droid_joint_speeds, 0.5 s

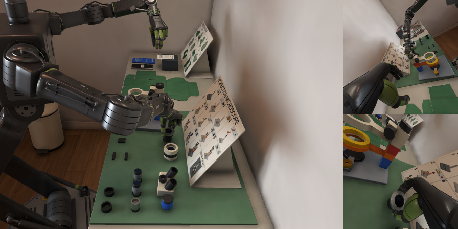R joints 77 42 -102 95 65 -35 20, 520 -116 77, 0 0 -100, 72 69 0, 49, tips 15 14 124, 24 77 125, 7 79 125, -10 40 58, -21 40 53. L joints 88 44 -72 49 125 -92 -76, 570 291 313, 1 -18 -98, -9 98 -18, 51, tips 15 -14 124, 24 -80 125, 6 -80 125, -10 -41 66, -21 -39 59. Torso joints 437. Base. Camera 205 -1029 778, 28 79 -54, 95 -30 6

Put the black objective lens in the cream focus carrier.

[0.29, 0.07, 0.12, 0.61, -0.14, -0.47, 0.55, 0.64, 0.000, 0.000, 0.000, 0.000, 0.000, 0.000, 0.000, 0.000, 0.000, -0.002, 0.005, -0.004, -0.001, 0.002, -0.004, 0.00, 0.00, 0.00, 0.00, 0.00, 0.00, 0.00, 0.47, 0.000, 0.000, 0.000, 0.000, 0.000, 0.000, 0.000, 0.000, 0.000, 0.000, 0.000, 0.000, 0.000, 0.000, 0.000, -0.001, 0.000, 0.000, 0.000]
